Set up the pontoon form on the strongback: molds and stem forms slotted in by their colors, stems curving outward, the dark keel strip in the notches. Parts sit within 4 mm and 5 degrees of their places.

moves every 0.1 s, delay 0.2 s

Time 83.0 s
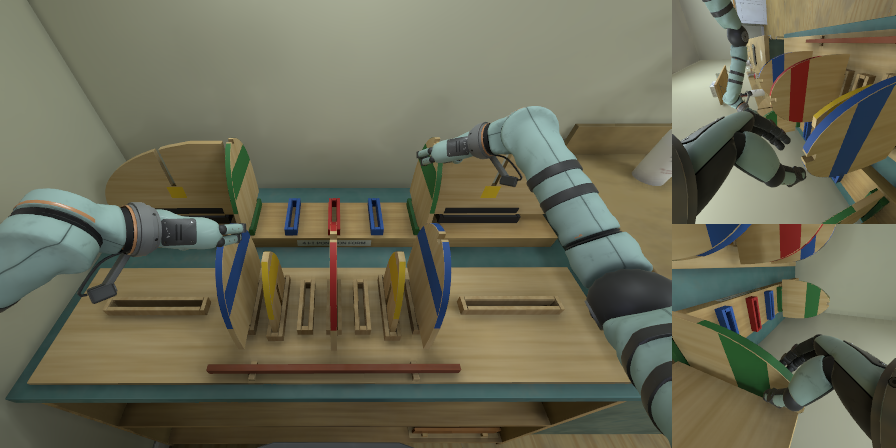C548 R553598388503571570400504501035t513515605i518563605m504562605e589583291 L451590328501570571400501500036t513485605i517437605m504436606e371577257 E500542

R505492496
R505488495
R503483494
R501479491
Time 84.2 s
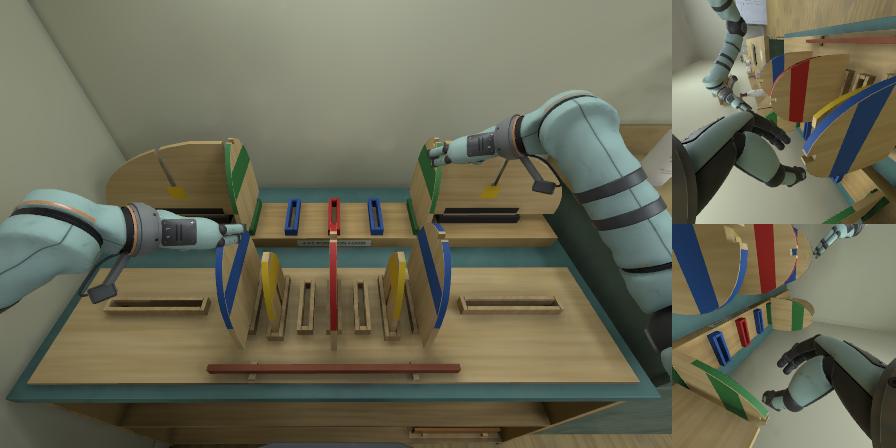C548 R550583362502570571400502501036t513515604i518564605m504563606e604585278 L450590328501570571400501500036t513485605i517437605m504436606e371577257 E500542

R489507452e512512474
R489509453500499501500e511512473
R490510456500499502500e509512474
R492511462e507511477
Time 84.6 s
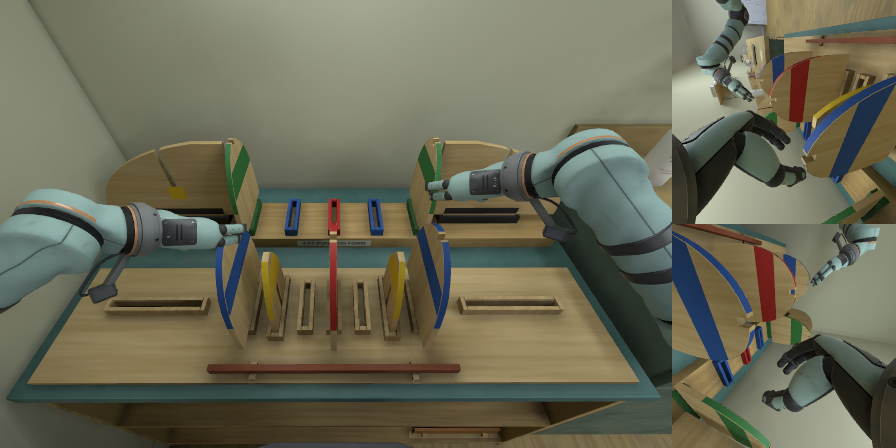C548 R545586342502570571400501501036t513515604i518564605m504563606e610590266 L451590328501570571400501500036t513485605i517437605m504436606e371578258 E500542

R494509471e504508483
R496505481e502505489
R498502490
R499500496
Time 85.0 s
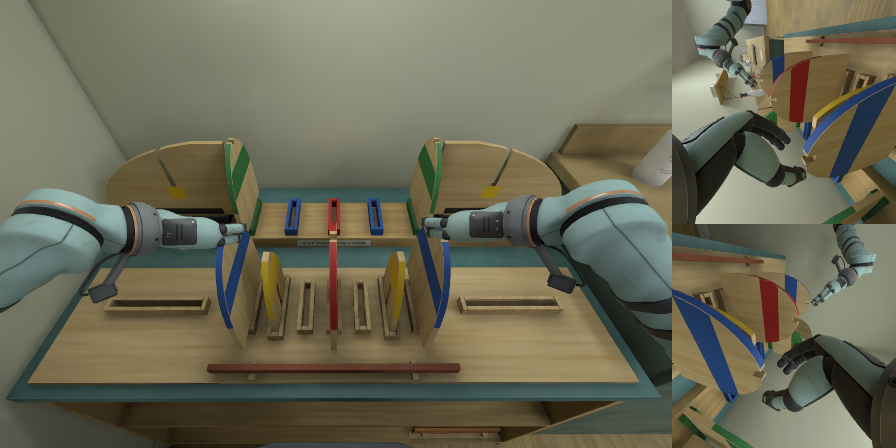C548 R542590329501570571400500500036t513515604i518564605m504563606e612593259 L450590328501570571400501500036t513485605i517437605m504436606e371578258 E500542

hold
hold
hold
R500507500t500504500i499497500m500495499 L500507500500500501500t500495500i500504500m500505500
R500516501499500500500t500505500i499496500m500494499 L499517501t500494500i500505500m500506500
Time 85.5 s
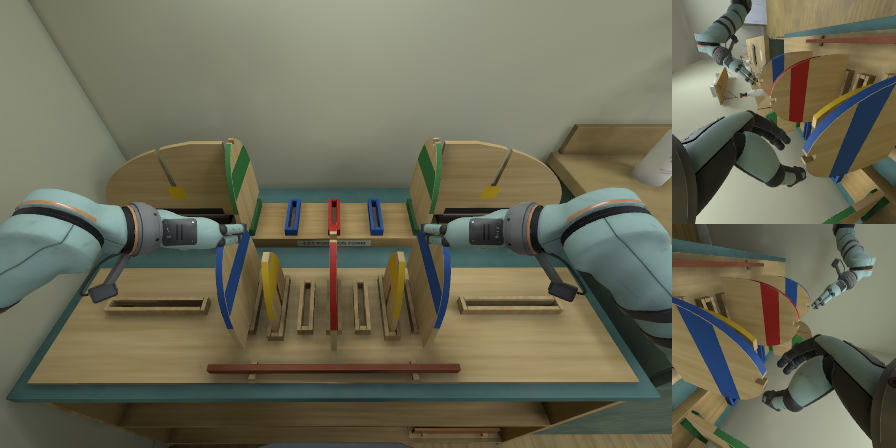C548 R542590328500570571400500500036t513515604i518564605m504563606e612594258 L450590328501570571400501500036t513485605i517437605m504436606e371578258 E500542

R499521501t500505500i500496500 L499522501t500494500i500505500m500506500e505518493
R499521501t500504500i500496500m500495500 L500522501499500500500t500495500i501505500m500506500e506518494
R500517501t500504500i500496500 L500518501t500495500i501505500m500506500
R500511500t500504500i500496500m500496500 L500512500t500495500i500505500m500506500
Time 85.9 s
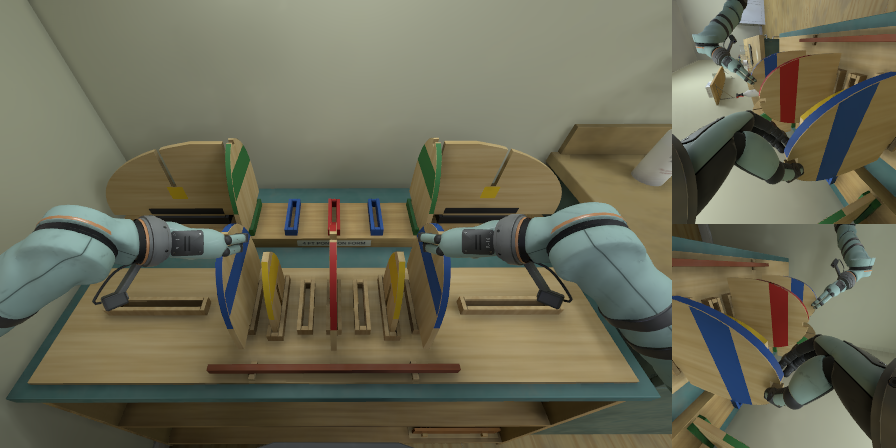C548 R542599329500571570400500500026t513520604i518559605m504557605e610599254 L450599329500571571400500500024t513479605i517442605m504443606e373584255 E500542

R500505499t500504500i500496500m499496500 L500505499t500495500i500505500m500506500
Rt500504500i500496500m499496500 Lt500495500i500505500m500506500
Rt500504500i500496500m500496500 L500499499t500495500i500506500m500506500
Rt500504500i500496500m500495500 Lt500499500i500506500m500502500
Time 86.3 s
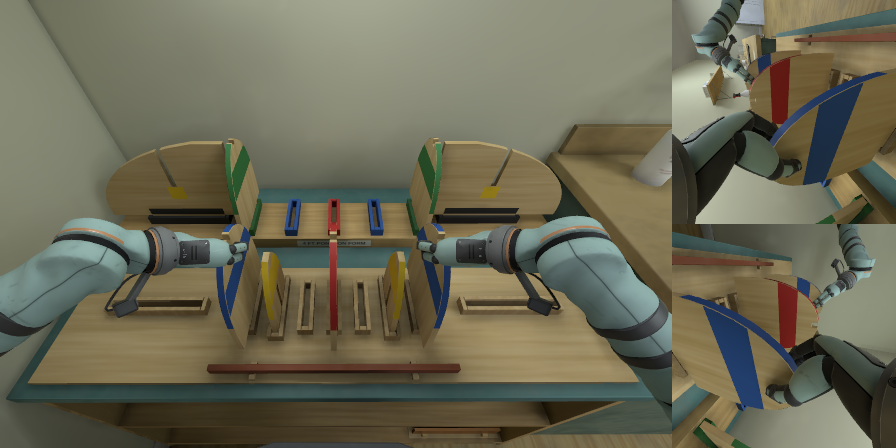C548 R542603329500571570400500500016t513525604i518554605m503552605e609601253 L450603330500571570400500500011t513474605i518448606m504450606e373586254 E500542

Rt500504500i500496500m500495500 Li500506500m500501499
R500499500t499500500i500496500m500499500 Lt500493498i500503499m500504498
Ri500495500m500501500 Lt501483494i499507496m500507497
Ri500495500 Lt502475490i499512494m500509496
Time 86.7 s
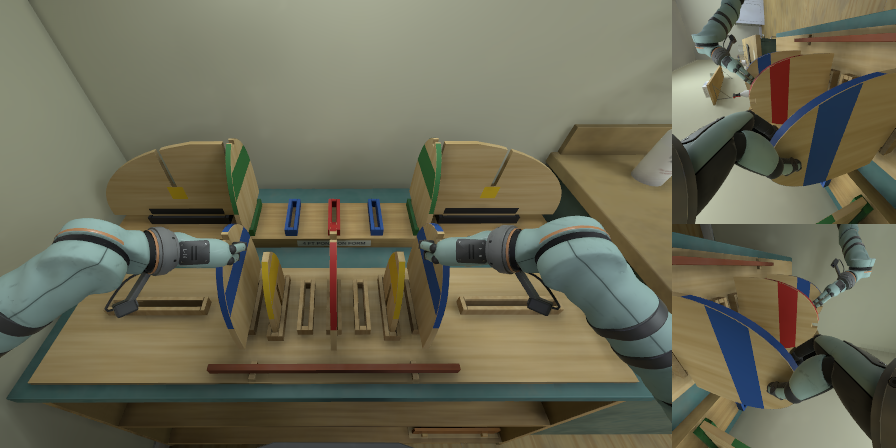C547 R542603330500571570400500500010t513527605i518549605m503549606e609601253 L450603330500571570400500500009t513474605i518453606m504452606e373586255 E500542

Rt500506498i500498499m500498499 L500498500t503474489i499514493
Rt502515495i500494497m500494498 Lt503475490m500510496
Rt503523492i499489495m501492497
Rt503523491i499486494m501492497
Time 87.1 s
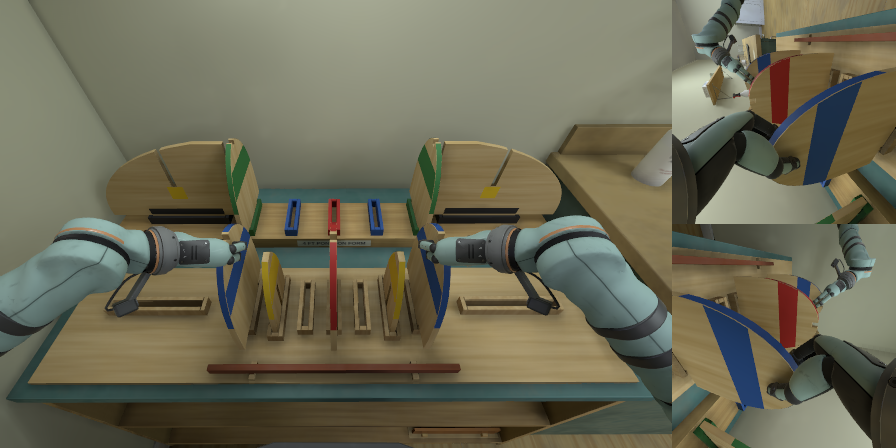C548 R542603330500571570400500500008t513527604i518548605m503548605e609601253 L450603330500571570400500500006t513472605i519453605m503453606e374586255 E500542

Rt502522491m501492496
hold
Rt503521491
hold
hold
hold
Rt502521491
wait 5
Li498512495m501510495
hold
hold
hold
Lt502476490i497512495
hold
hold
hold
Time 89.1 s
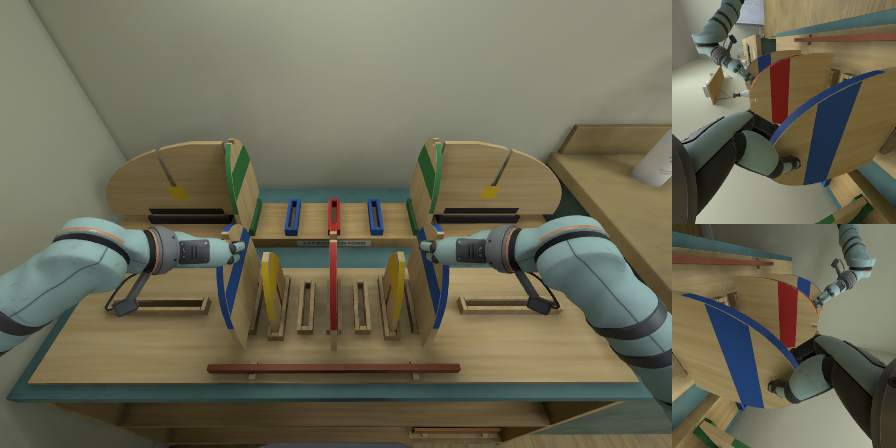C548 R542603330500571570400500500007t513529604i519548605m504548605e609601253 L450603330500571570400500500006t513472605i518453605m503453606e373586254 E500542

hold
R500484498500500501500 L500484499500502502500
R501468499500499501500e507484516 L500468499500505504500
R501460501e508478521 L500460501501506504500
R500460503500499501500e507476522 L500459503501506504500
